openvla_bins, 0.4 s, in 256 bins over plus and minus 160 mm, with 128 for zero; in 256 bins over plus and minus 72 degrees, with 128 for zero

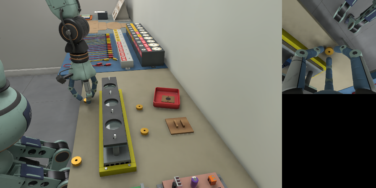R -207 12 721, 0 85 52, -49 -46 74, 33, tips 0 -24 147, 21 12 146, -21 12 147. Base. Camera 414, 1 -85 -52

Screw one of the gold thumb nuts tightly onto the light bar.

128 134 132 128 128 128 60 128 128 128 128 128 128 128 128 128 128 128 128
